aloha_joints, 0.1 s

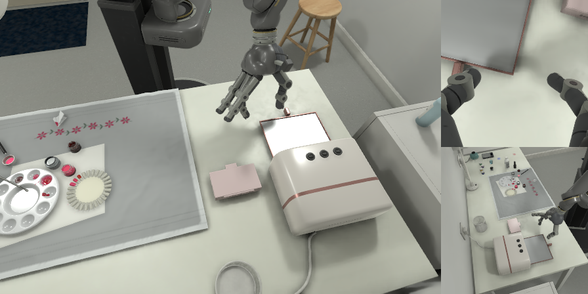R joints -12 17 -56 130 0 21 96, 409 -357 72, 16 -40 -90, -84 -54 9, 91, tips 0 -58 176, 30 125 157, 0 56 178, -30 122 159. Torso joints 575. Camera 353 -838 613, -7 51 -86, 99 16 2
[-0.216, 0.292, -0.977, 2.262, 0.006, 0.362, 1.676, 0.60, 0.000, -0.058, 0.176, 0.030, 0.125, 0.157, 0.000, 0.056, 0.178, -0.030, 0.122, 0.159, 0.575]

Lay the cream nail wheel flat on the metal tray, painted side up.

[-0.026, 0.246, -0.910, 2.270, 0.111, 0.377, 1.322, 0.60, 0.000, -0.059, 0.176, 0.030, 0.125, 0.157, 0.000, 0.057, 0.178, -0.030, 0.125, 0.157, 0.576]
